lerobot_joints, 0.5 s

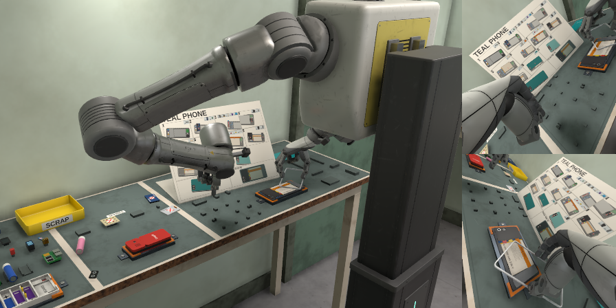R joints 44 67 -109 118 -22 -37 97, 411 -223 51, -1 1 -100, 83 55 0, 56, tips 13 15 134, 26 86 135, 7 89 135, -11 46 60. L joints 40 58 -98 130 -7 -60 86, 410 145 98, 0 0 -100, -89 45 0, 0, tips 23 -48 87, 19 -52 135, 6 -47 80, -11 -43 72. Torso joints 900. Base. Camera -518 901 697, 69 -62 -37, -66 -75 2
{"right_j1.pos": 43.7, "right_j2.pos": 66.7, "right_j3.pos": -108.5, "right_j4.pos": 118.3, "right_j5.pos": -21.9, "right_j6.pos": -36.8, "right_j7.pos": 97.1, "right_grip.pos": 54, "right_thumb_x.pos": 12.8, "right_thumb_y.pos": 15.2, "right_thumb_z.pos": 133.9, "right_index_x.pos": 25.6, "right_index_y.pos": 86.3, "right_index_z.pos": 135.5, "right_middle_x.pos": 6.7, "right_middle_y.pos": 89.1, "right_middle_z.pos": 135.0, "right_ring_x.pos": -10.7, "right_ring_y.pos": 46.5, "right_ring_z.pos": 60.2, "left_j1.pos": 39.9, "left_j2.pos": 58.2, "left_j3.pos": -98.3, "left_j4.pos": 130.1, "left_j5.pos": -7.4, "left_j6.pos": -59.6, "left_j7.pos": 86.3, "left_grip.pos": 0, "left_thumb_x.pos": 22.6, "left_thumb_y.pos": -47.9, "left_thumb_z.pos": 86.6, "left_index_x.pos": 18.5, "left_index_y.pos": -51.8, "left_index_z.pos": 134.6, "left_middle_x.pos": 6.3, "left_middle_y.pos": -46.6, "left_middle_z.pos": 80.5, "left_ring_x.pos": -10.7, "left_ring_y.pos": -43.3, "left_ring_z.pos": 71.6, "t1.pos": 899.6, "forward.pos": 0.0, "left.pos": 0.0, "turn_left.pos": 0.0}

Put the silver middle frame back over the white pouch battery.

{"right_j1.pos": 39.3, "right_j2.pos": 56.7, "right_j3.pos": -105.6, "right_j4.pos": 124.3, "right_j5.pos": -15.1, "right_j6.pos": -66.3, "right_j7.pos": 107.0, "right_grip.pos": 40, "right_thumb_x.pos": 13.7, "right_thumb_y.pos": 25.7, "right_thumb_z.pos": 132.7, "right_index_x.pos": 24.9, "right_index_y.pos": 80.5, "right_index_z.pos": 135.0, "right_middle_x.pos": 6.7, "right_middle_y.pos": 85.8, "right_middle_z.pos": 134.5, "right_ring_x.pos": -10.7, "right_ring_y.pos": 45.7, "right_ring_z.pos": 60.9, "left_j1.pos": 40.0, "left_j2.pos": 58.3, "left_j3.pos": -98.3, "left_j4.pos": 130.4, "left_j5.pos": -7.2, "left_j6.pos": -59.6, "left_j7.pos": 86.2, "left_grip.pos": 0, "left_thumb_x.pos": 22.8, "left_thumb_y.pos": -48.4, "left_thumb_z.pos": 87.4, "left_index_x.pos": 18.4, "left_index_y.pos": -52.4, "left_index_z.pos": 134.6, "left_middle_x.pos": 6.3, "left_middle_y.pos": -46.6, "left_middle_z.pos": 80.4, "left_ring_x.pos": -10.8, "left_ring_y.pos": -43.6, "left_ring_z.pos": 71.8, "t1.pos": 898.1, "forward.pos": 0.1, "left.pos": 0.0, "turn_left.pos": 0.0}
